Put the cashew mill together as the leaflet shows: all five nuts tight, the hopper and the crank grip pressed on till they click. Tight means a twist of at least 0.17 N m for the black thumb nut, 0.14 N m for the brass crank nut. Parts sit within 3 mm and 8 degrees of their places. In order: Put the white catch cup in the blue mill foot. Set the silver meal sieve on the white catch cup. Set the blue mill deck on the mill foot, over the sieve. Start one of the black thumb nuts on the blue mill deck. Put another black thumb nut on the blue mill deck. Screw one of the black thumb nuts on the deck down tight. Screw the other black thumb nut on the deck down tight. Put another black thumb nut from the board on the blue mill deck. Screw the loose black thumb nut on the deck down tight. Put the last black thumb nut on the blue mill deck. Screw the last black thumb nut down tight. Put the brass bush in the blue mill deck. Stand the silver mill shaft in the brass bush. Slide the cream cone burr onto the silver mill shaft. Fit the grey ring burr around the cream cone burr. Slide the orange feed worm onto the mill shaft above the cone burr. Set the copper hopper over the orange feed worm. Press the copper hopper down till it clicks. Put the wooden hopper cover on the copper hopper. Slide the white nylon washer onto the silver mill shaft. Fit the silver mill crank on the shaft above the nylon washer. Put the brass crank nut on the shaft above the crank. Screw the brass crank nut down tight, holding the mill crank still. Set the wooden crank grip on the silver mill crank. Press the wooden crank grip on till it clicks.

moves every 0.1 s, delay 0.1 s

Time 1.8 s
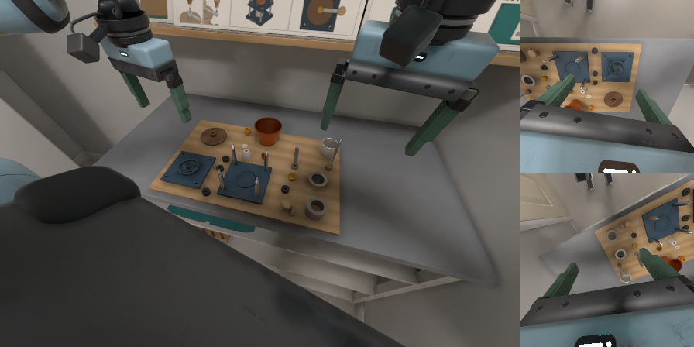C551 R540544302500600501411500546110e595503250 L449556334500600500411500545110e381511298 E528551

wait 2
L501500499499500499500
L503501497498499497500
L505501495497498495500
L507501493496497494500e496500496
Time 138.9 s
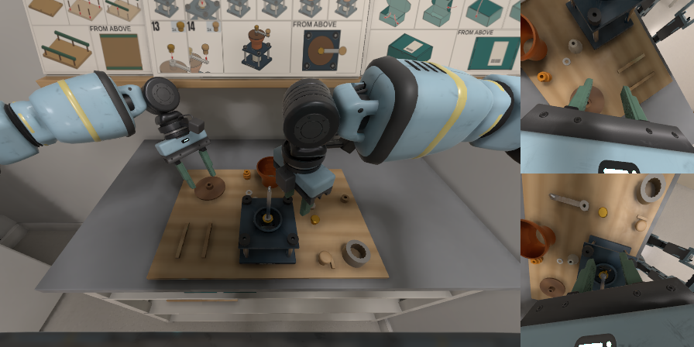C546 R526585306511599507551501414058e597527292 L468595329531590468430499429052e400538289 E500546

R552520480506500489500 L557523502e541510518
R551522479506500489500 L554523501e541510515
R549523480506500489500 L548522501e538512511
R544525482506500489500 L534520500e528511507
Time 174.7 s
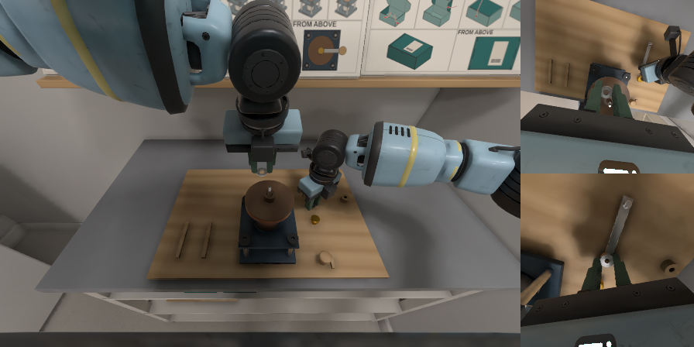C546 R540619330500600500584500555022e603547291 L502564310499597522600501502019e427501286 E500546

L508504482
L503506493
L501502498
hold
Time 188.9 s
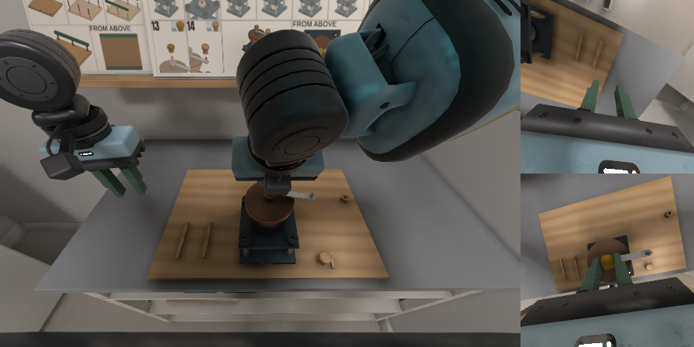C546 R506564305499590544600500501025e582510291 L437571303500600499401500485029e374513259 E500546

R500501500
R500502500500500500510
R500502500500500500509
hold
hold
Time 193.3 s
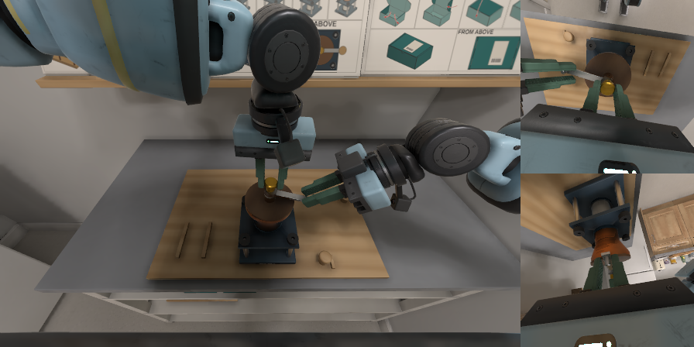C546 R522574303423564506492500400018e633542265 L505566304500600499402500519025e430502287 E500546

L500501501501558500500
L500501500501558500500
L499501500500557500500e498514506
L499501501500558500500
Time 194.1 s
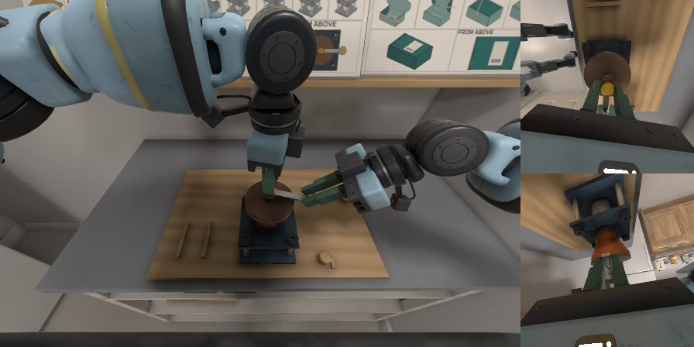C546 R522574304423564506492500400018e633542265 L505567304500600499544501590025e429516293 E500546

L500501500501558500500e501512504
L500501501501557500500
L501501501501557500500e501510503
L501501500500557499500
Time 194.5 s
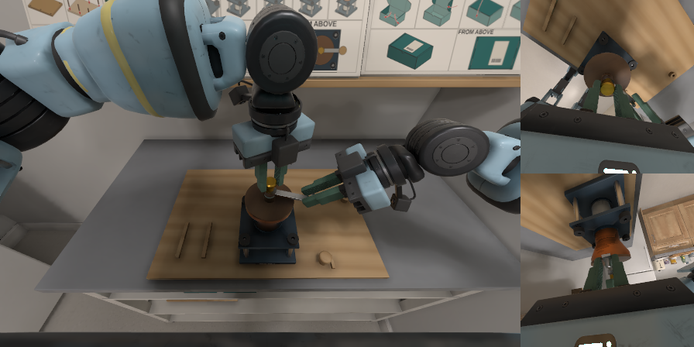C546 R522574303423564506492500400018e633542265 L505566304499600499594501534025e429520294 E500546

L501501500500558499500e501511503
L500501500500558499500
L500501500500557500500e501508502
L500501500500550500510
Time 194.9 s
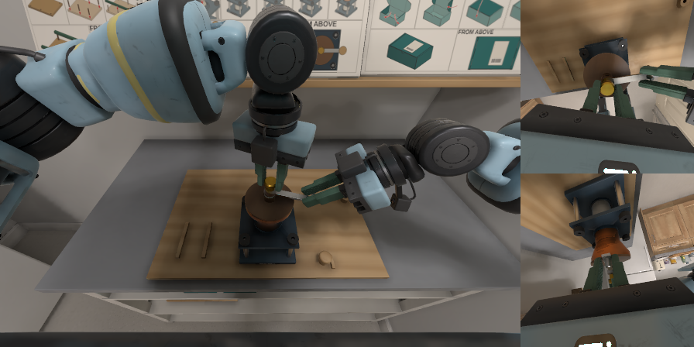C546 R522574303423564506492500400018e633542265 L505567304499600500581500442025e429525296 E500546

L500501500500509500508
L500500500500465500500e498493498
L500499500500444500500
L500500500500441500500
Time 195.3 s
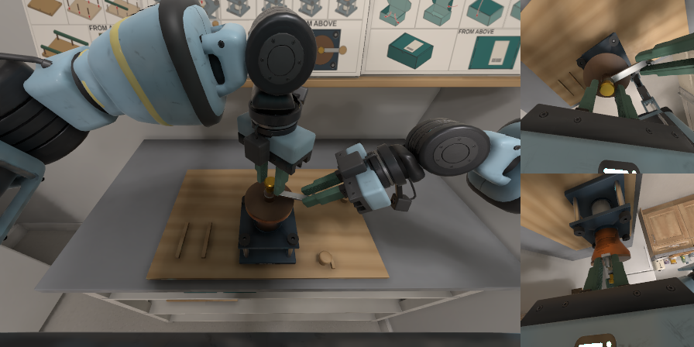C546 R522574304423564506492500400018e633542265 L505567304499600499579500438033e429525296 E500546

L500501500500441500500e498489497
L500499500500440500500
L500499500500440500500
L500500500500441500500e499489497
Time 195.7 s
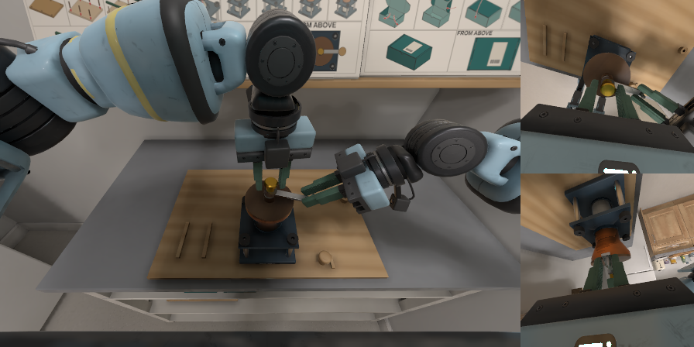C546 R522574304423564506492500400018e633542265 L505567304500600500594501533033e429520295 E500546

L500500500500441500500
L501500500500440500500e501488496
L501500500500440500500e501486495
L500500500500440500500
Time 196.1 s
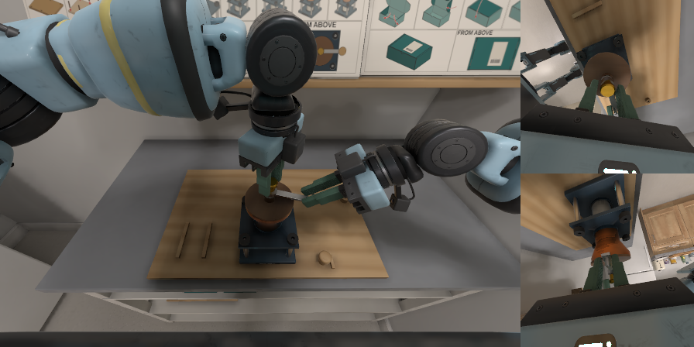C546 R522574304423564506492500400018e633542265 L505567304499600500543500590033e429516293 E500546

L500500500499441500500e501485494
L500499500500441500500
L500499500500441500500
L500501499500441499500e502485493
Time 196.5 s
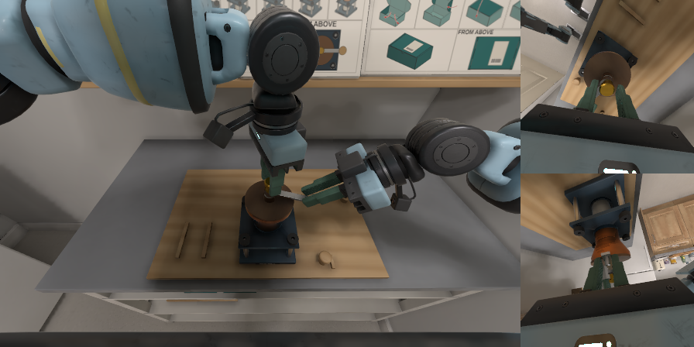C546 R522574304423564506492500400018e633542265 L505567304499600500447500585033e430508290 E500546

L500500500500440499500
L500500500500441500500
L500500500499441500500e504484491
L500500500500441500500
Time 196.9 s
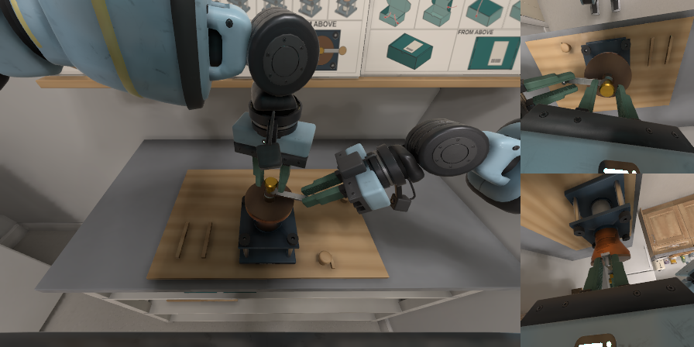C546 R522574304423564506492500400018e633542265 L505567304499600500401499512033e431501286 E500546

L500499500500441500500e505482489
L500499500500441500500
L500500500500441500500e507482488
L500500500500448500487
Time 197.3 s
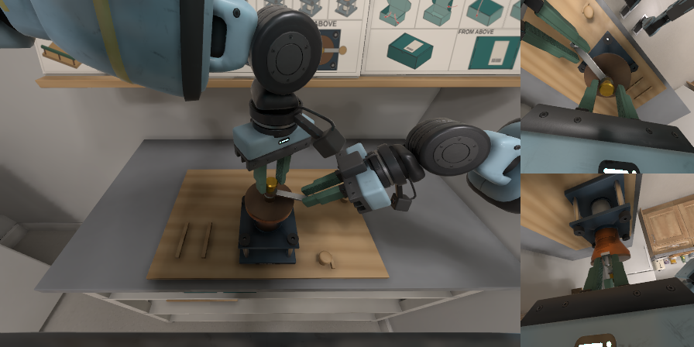C546 R522574303423564506492500400018e633542265 L505567304499600500421499438033e433495283 E500546

L500500500500490500500
L500500500500535499500e494510507
L500500501500556499500
L500500501500560500500
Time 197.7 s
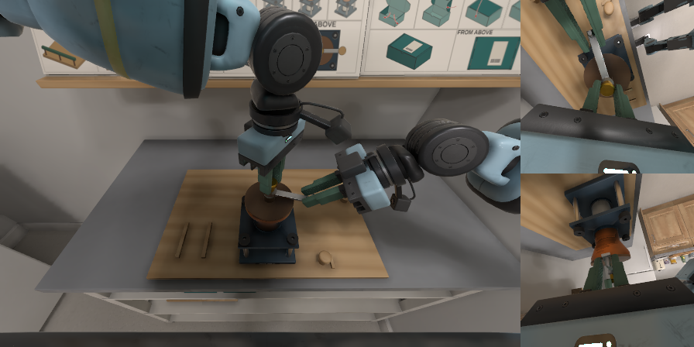C546 R522574304423564506492500400018e633542265 L505567304499600499434499425025e433493282 E500546

L500500501501560500500e494518511
L500500500501559500500
L500500500500560500500e496516509
L500500500500560500500
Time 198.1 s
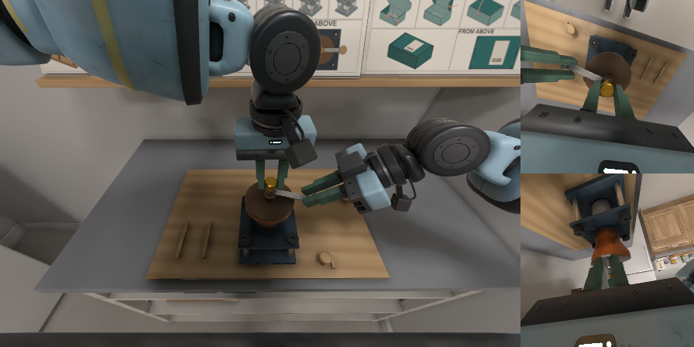C546 R522574303423564506492500400018e633542265 L505566304499600500400499505025e430501287 E500546

L500501500500559500500e497514507
L500501500500559500500
L500500500500559500500
L500500501500560500500e500514506
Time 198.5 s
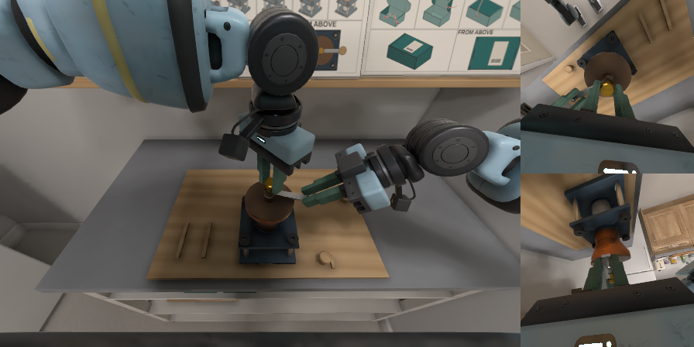C546 R522574304423564506492500400018e633542265 L505567304500600499451500587025e429511291 E500546

L500501501501560500500
L500501500501559500500e500513505
L500501500501559500500
L500501500501560500500e500510504
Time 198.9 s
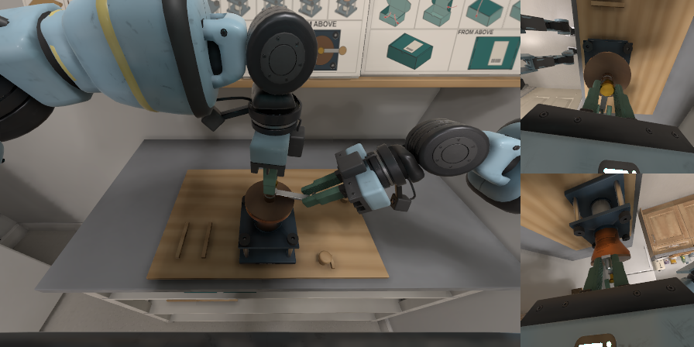C546 R522574304423564506492500400018e633542265 L505567304500600499527501596025e429515293 E500546

L500501501501560500500
L500501500500559500500e500510503
L501501500500560500500
L501501500500560500500
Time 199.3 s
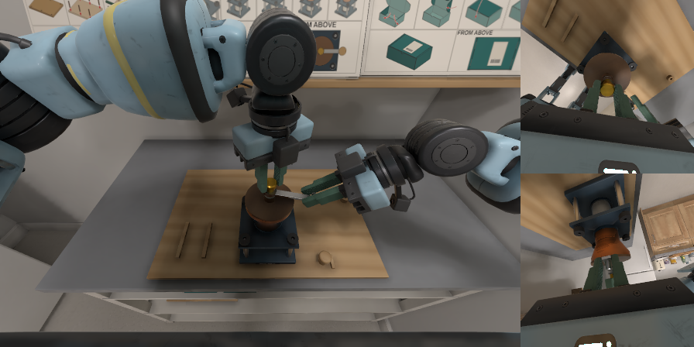C546 R522574304423564506492500400018e633542265 L505567304499600499596501529025e429521295 E500546

L500501500500560499500e501511503
L500501500500559499500
L500501500500559499500e501508502
L500501500501555500500
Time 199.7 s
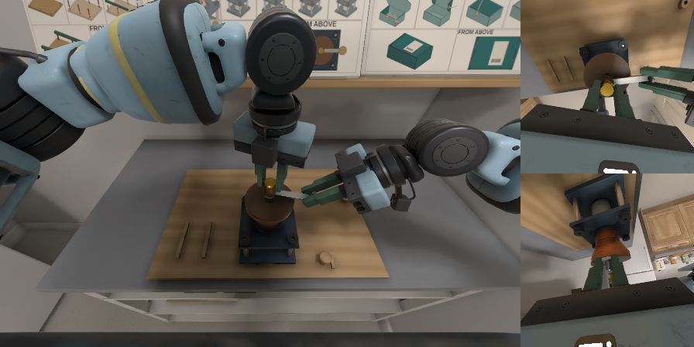C546 R522574304423564506492500400018e633542265 L505567304499600499588500452025e429525296 E500546

L500501500501535500500
L500501500500513500500
hold
hold
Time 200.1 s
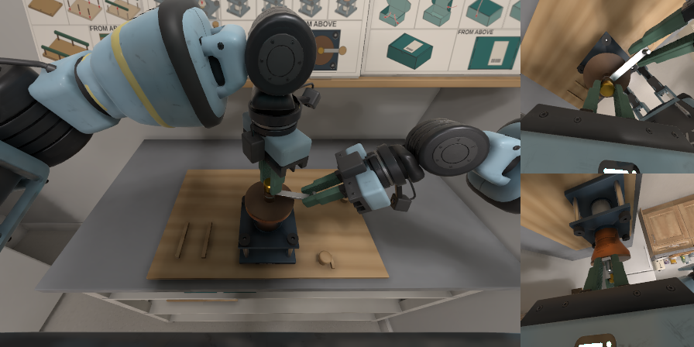C546 R522574304423564506492500400018e633542265 L505567304499600500551500414025e430527296 E500546

L500501500500475500510
L500501500500450500508e498491498
L500501501500440500500
L500499500500439500500e498488497
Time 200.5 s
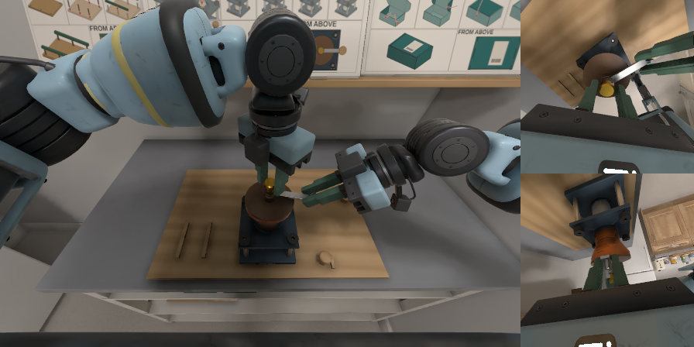C546 R522574304423564506492500400018e633542265 L505567304499600499578500437034e430525296 E500546

L500499500500440500500
L500499500500441500500
L500500500500441500500e500489497
L500500500500441500500
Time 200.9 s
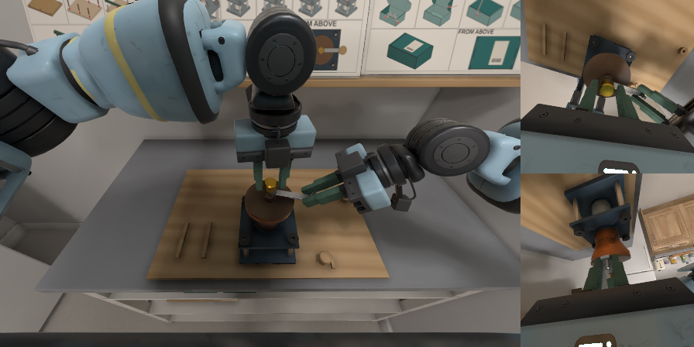C546 R522574303423564506492500400018e633542265 L505567304500600500594501533033e429520294 E500546

L500500500500440500500e499487497
L500500500500440500500
L500499500500441500500e500486495
L500501500499441500500
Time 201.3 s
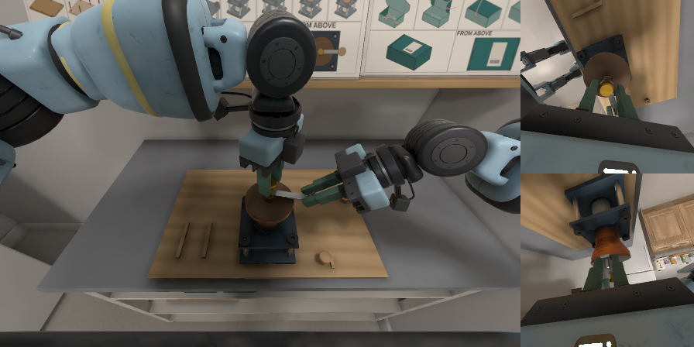C546 R522574304423564506492500400018e633542265 L505568305499600500543500590033e429517294 E500546

L501500500500441500500e500485494
L501499500500441500500
L500500499500440499500e500484493
L500500500500440499500
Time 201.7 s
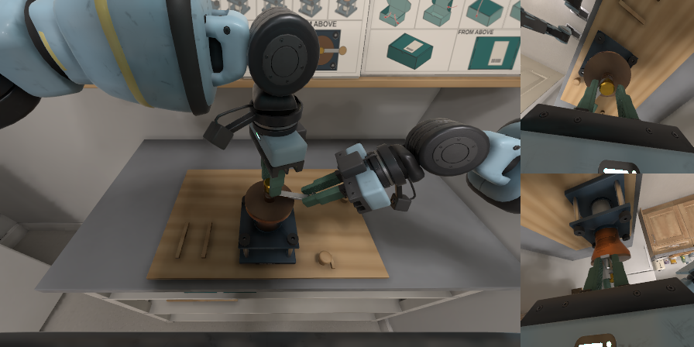C546 R522574304423564506492500400018e633542265 L505567304499600500457500590033e429510291 E500546

L500499500500441500500e503485493
L500500500499441500500
L500500500500441500500e503483491
L500500500500440500500
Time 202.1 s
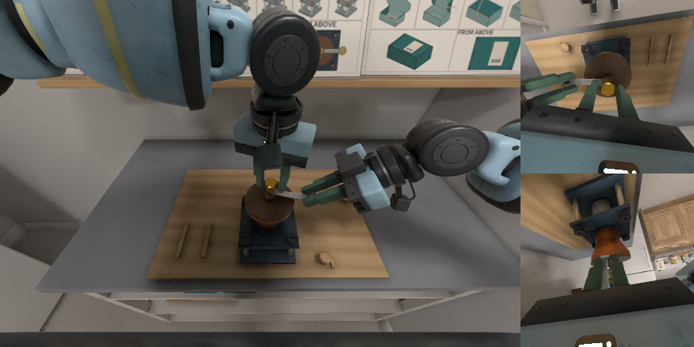C546 R522574304423564506492500400018e633542265 L505567304499600500403499523033e430504288 E500546

L500499500500441500500e505482489
L500500500500441499500
L500500500500441499500e507482488
L500500500500449500487
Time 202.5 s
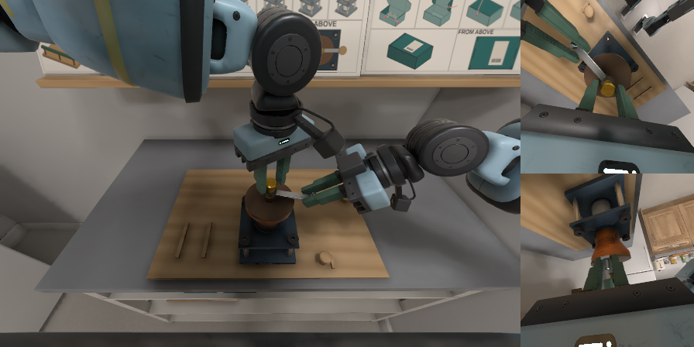C546 R522574303423564506492500400018e633542265 L505567304500600500429500429033e433494282 E500546

L500500500500490500500
L500500500500535500500e495511508
L500500500500556500500
L500500500500559500500e493519512
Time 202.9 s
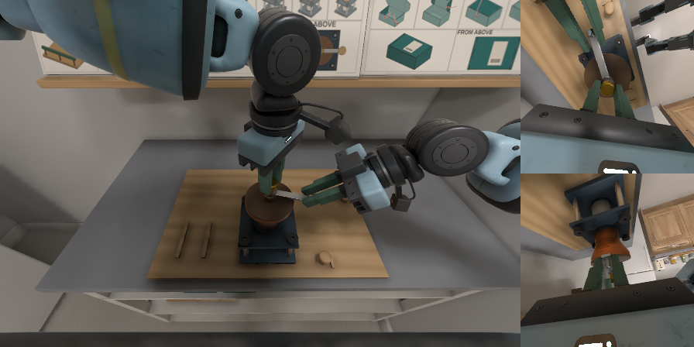C546 R522574304423564506492500400018e633542265 L505567304499600500425499434025e432497284 E500546

L500500500500559500500e494517510
L500500500500560500500
L500500501500560500500e496515508
L500500501500559500500
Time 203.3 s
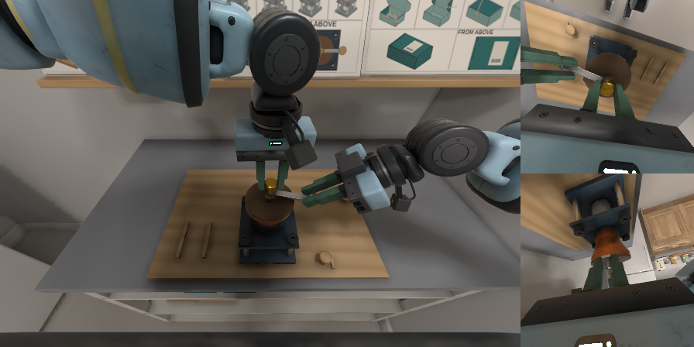C546 R522574304423564506492500400018e633542265 L505567304499600499401500517025e430504288 E500546

L500500500501559500500
L500500500501559500500e498513506
L500500500500560500500
L500501500500560500500
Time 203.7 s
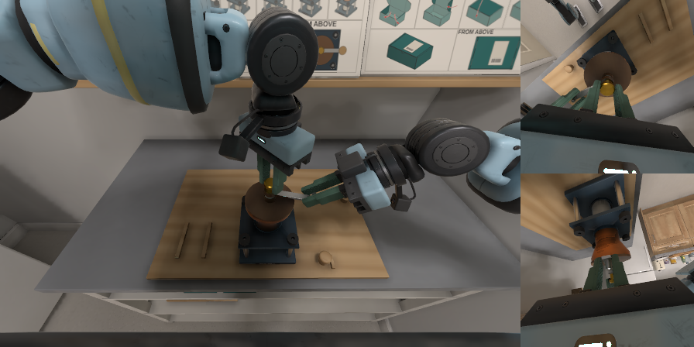C546 R522574303423564506492500400018e633542265 L505567304500600500442500581025e429509291 E500546

L500501500501560500500e499513505
L500501501501559500500
L500500501501559500500e500511504
L500500501501560500500
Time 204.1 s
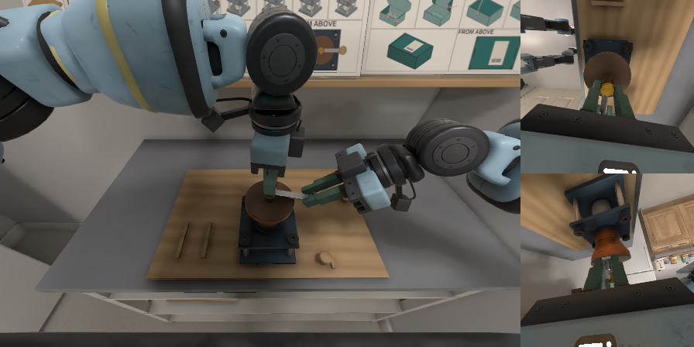C546 R522574303423564506492500400018e633542265 L505567304500600499537501593025e429516293 E500546

L500501500501560500500e500510503
L500501500501560500500
L500501500501559500500
L500501500500559500500e501511503
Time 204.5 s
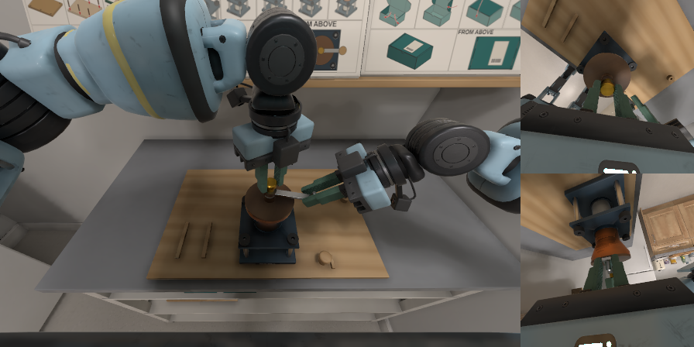C546 R522574304423564506492500400018e633542265 L505567304499600500592501538025e429520295 E500546

L500501500500560500500
L500501500500560500500e501508502
L500501500500559500500
L500501501500551500510
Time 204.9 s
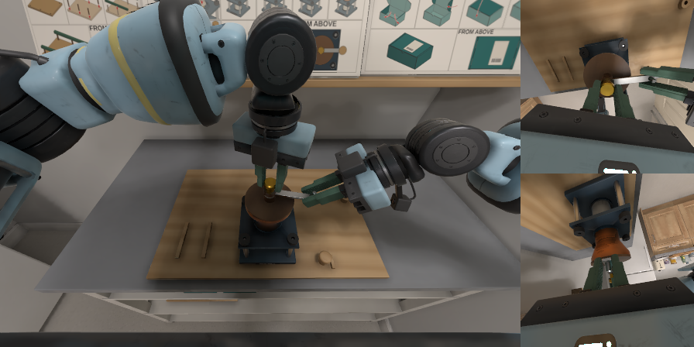C546 R522574304423564506492500400018e633542265 L505567304499600500582500443025e430526296 E500546

L500501501500510500508e499501500
L500500500500466500500
L500499499500444500500
L500500500500440500500e497488497
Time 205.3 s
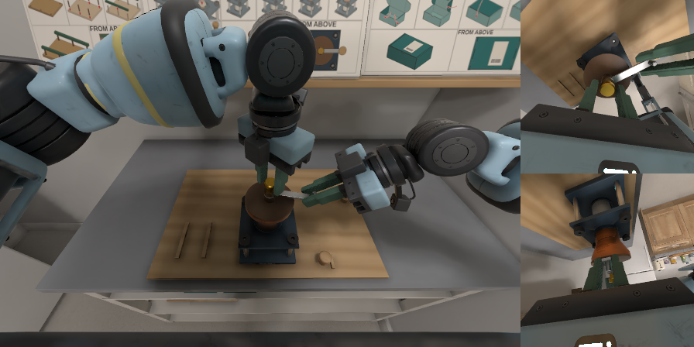C546 R522574304423564506492500400018e633542265 L505567304499600499578500438033e430526296 E500546

L500500500500441500500
L500499500500441500500
L500499500500440500500e500489497
L500500500500440500500
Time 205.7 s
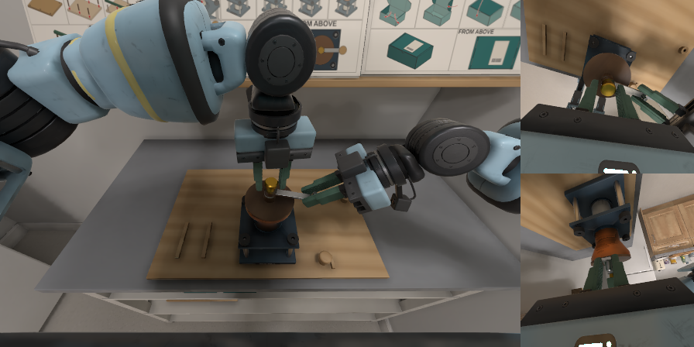C546 R522574303423564506492500400018e633542265 L505567304500600499597501522033e429521295 E500546

L500500500500441500500e500489497
L500501500500441500500
L501500500500441500500e500486495
L500500500499440500500
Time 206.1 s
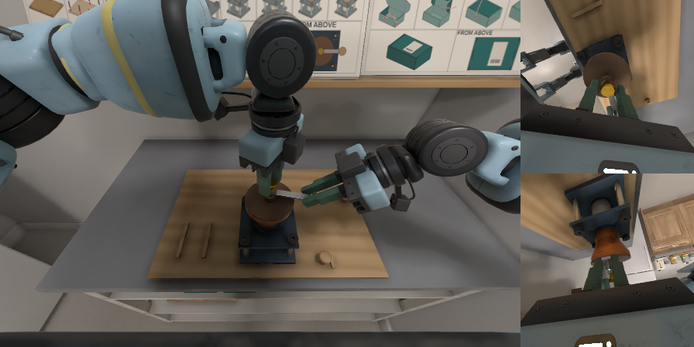C546 R522574304423564506492500400018e633542265 L505568304499600500533500594033e429515293 E500546

L500499500500440500500e500487495
L500499500500441500500e501485494
L500500500500441500500
L500500500500440500500e500485493
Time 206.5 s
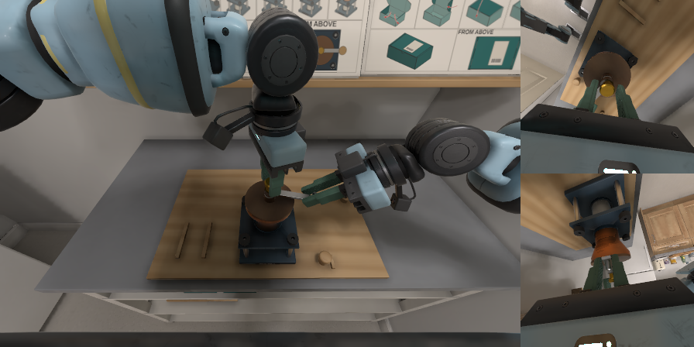C546 R522574303423564506492500400018e633542265 L505567304499600500447500585033e429509291 E500546

L500500500500440499500
L501500500500441499500e502484492
L500500500499441500500
L500499500499441500500e505483491
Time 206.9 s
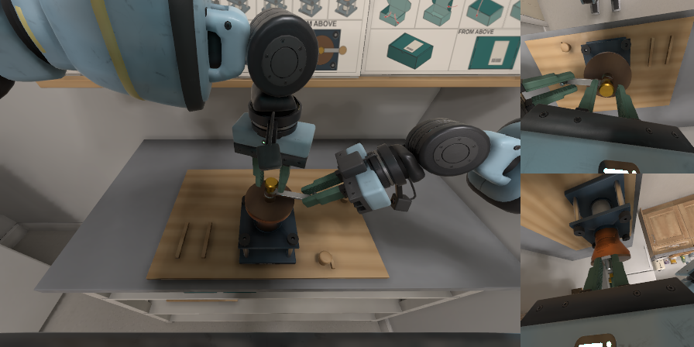C546 R522574303423564506492500400018e633542265 L505567304500600500401500511033e430502287 E500546

L500500500500441500500
L500500500500441500500e506482489
L500500499500441500500
L501499500500445500500e507483488
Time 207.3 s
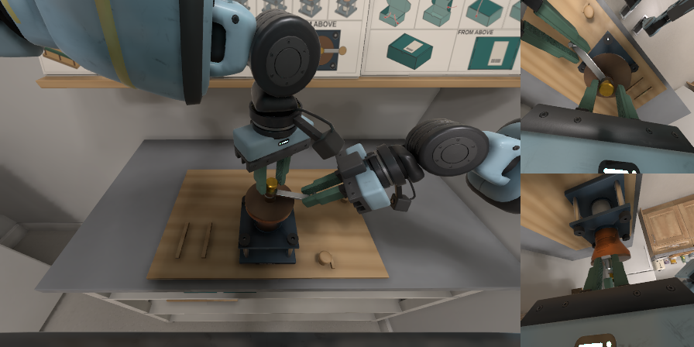C546 R522574304423564506492500400018e633542265 L505567304499600499422499438033e432497284 E500546

L500500500500465500500
L500500500
hold
hold
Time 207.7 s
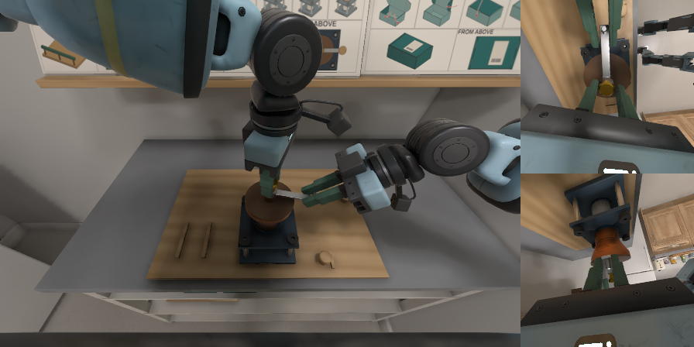C546 R522574303423564506492500400018e633542265 L505567304499600499464499407033e435492281 E500546

L500500500500525500487
L500500500500550500500e492515511
L499501501500559500500
L500500501500559500500e492518511
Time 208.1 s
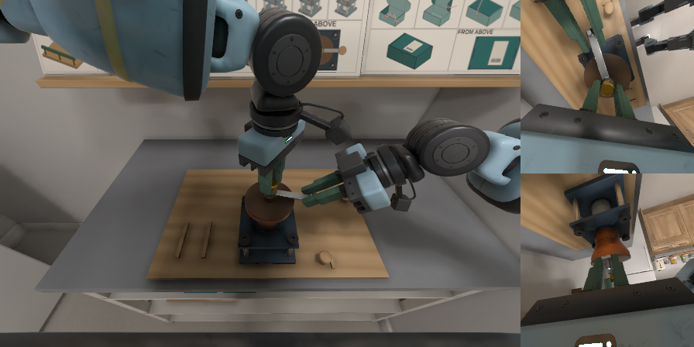C546 R522574304423564506492500400018e633542265 L505567304499600500433499426025e433495283 E500546

L500500500500559500500
L500500500500560500500e495515508
L500501500500560499500
L500501500500559500500e497516508
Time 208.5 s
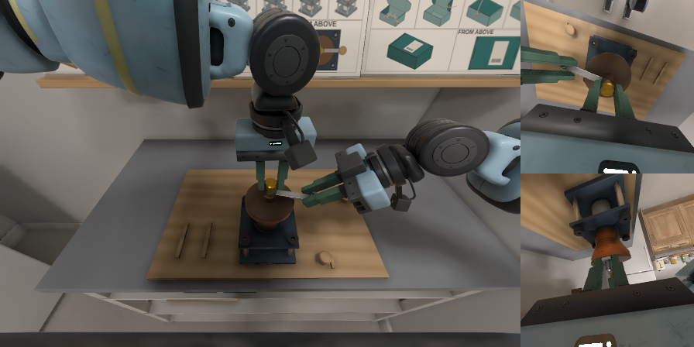C546 R522574303423564506492500400018e633542265 L505567304499600499400499506025e430503288 E500546

L500500500501559500500
L500500500500559500500e499513506
L500501500500559500500
L500501500500560500500
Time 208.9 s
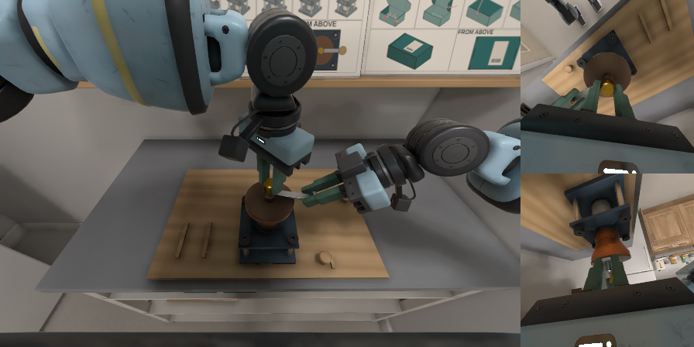C546 R522574304423564506492500400018e633542265 L505567304500600499451500587025e429511291 E500546

L500501501501560500500e500513505
L500501501501559500500
L500500500501559500500e500511504
L500500500501559500500
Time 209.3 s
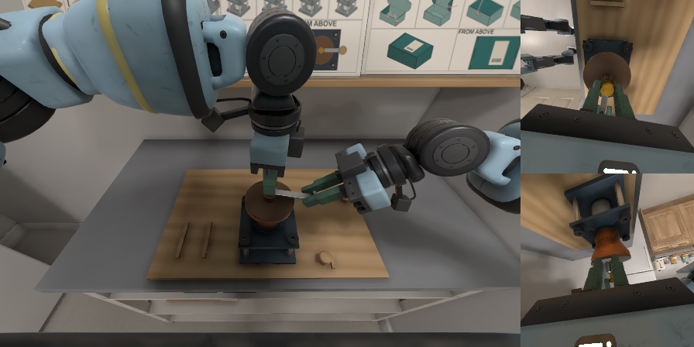C546 R522574303423564506492500400018e633542265 L505567304500600499538501593025e429517294 E500546

L500501500500560500500e501509503
L501501500500560500500
L501501500501559500500
L500501501501559499500e501511503
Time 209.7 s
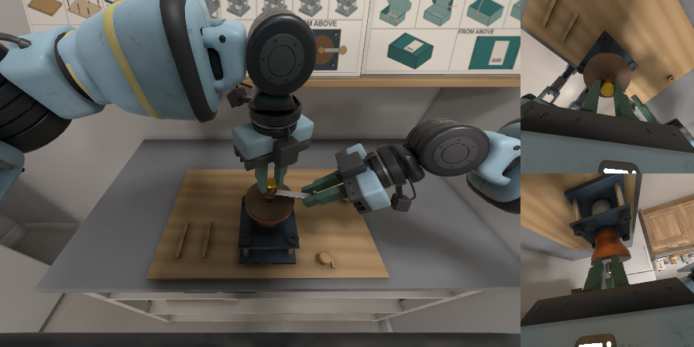C546 R522574303423564506492500400018e633542265 L505567304499600499596501528025e429522295 E500546

L500501501500560499500
L500501500500560500500e501509502
L500501500500560500500
L500501500500551500510
